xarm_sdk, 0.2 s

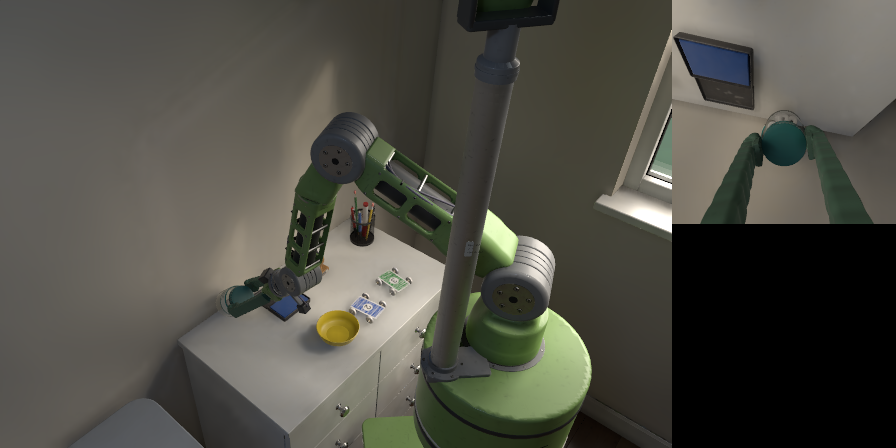R 430 582 105, 50 50 -71, -84 49 -24, 65. Camera -746 409 1299, 78 -5 -63, -6 -100 1
arm.set_servo_cartesian([430.3, 581.6, 104.9, -161.2, 41.6, -107.8])
arm.set_gripper_position(396)

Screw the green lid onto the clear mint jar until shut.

arm.set_servo_cartesian([432.9, 585.1, 99.9, -161.1, 41.7, -107.7])
arm.set_gripper_position(343)
